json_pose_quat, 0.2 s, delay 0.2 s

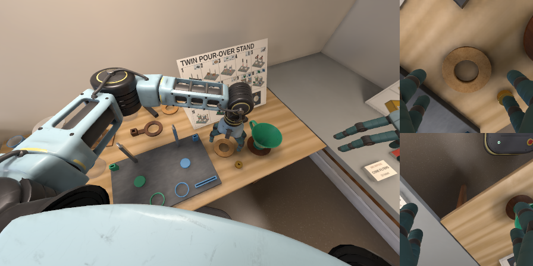R 365 -378 1020, 0 0 -100, 0 100 0, 112, tips 19 -66 131, 19 66 131, -19 66 131, -19 -66 131. L 410 -35 851, 0 0 -100, -17 -99 0, 96, tips 19 56 131, 19 -56 131, -19 -56 131, -19 56 131. Base. Head 12 57. Camera 121 12 1335, 53 11 -84, 20 -98 0
{"right": {"position": [0.365, -0.378, 1.020], "rotation": [0.001, 0.000, -1.000, 0.000], "gripper": 0.112, "thumb": [0.019, -0.066, 0.131], "index": [0.019, 0.066, 0.131], "middle": [-0.019, 0.066, 0.131], "ring": [-0.019, -0.066, 0.131]}, "left": {"position": [0.410, -0.035, 0.851], "rotation": [0.001, -0.996, 0.086, 0.001], "gripper": 0.096, "thumb": [0.019, 0.056, 0.131], "index": [0.019, -0.056, 0.131], "middle": [-0.019, -0.056, 0.131], "ring": [-0.019, 0.056, 0.131]}, "base": [0.000, 0.000, 0.000], "head": [0.202, 1.001]}

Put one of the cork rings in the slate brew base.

{"right": {"rotation": [0.000, 0.000, -1.000, 0.001]}, "left": {"position": [0.409, -0.035, 0.827]}}
